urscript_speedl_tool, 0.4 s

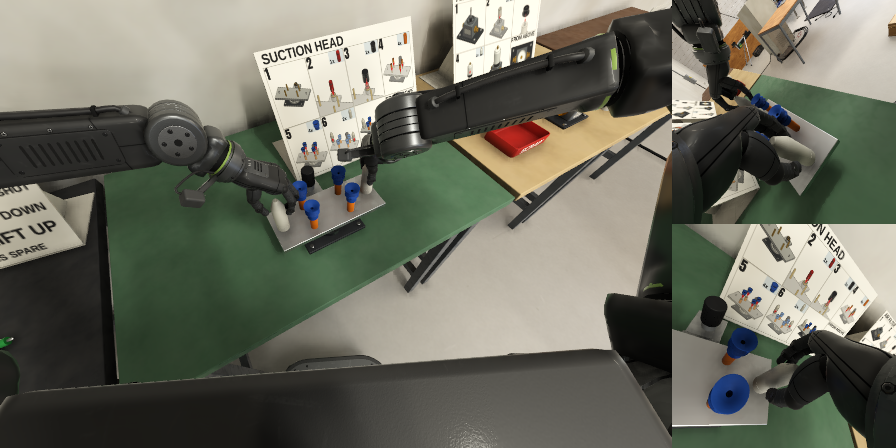R 69 386 383, 0 100 -1, -8 1 100, 34, tips 13 16 104, 20 62 105, 6 62 105, -8 34 54, -18 33 48. L -115 387 285, -2 100 0, -98 -2 -19, 29, tips 14 -19 104, 19 -63 106, 4 -60 105, -8 -34 48, -18 -34 43. Base. Camera 511, 0 84 55, 100 0 0

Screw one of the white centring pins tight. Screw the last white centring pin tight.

speedl(in_tool([-0.003, 0.001, 0.002, 0.00, 0.00, -1.35]), a=5) # right
rq_move(150) # right
set_thumb([0.000, 0.000, 0.000]) # right
set_index([0.000, 0.000, 0.000]) # right
set_middle([0.000, 0.000, 0.000]) # right
set_ring([0.000, 0.000, 0.000]) # right
set_little([0.000, 0.000, 0.003]) # right
speedl(in_tool([0.005, -0.003, 0.000, 0.00, 0.02, -1.72]), a=5) # left
rq_move(154) # left
set_thumb([-0.003, 0.003, 0.002]) # left
set_index([0.001, 0.004, 0.000]) # left
set_middle([0.000, -0.003, 0.002]) # left
set_ring([0.000, 0.000, 0.008]) # left
set_little([0.000, 0.003, 0.008]) # left
set_base([0.000, 0.000, 0.000])
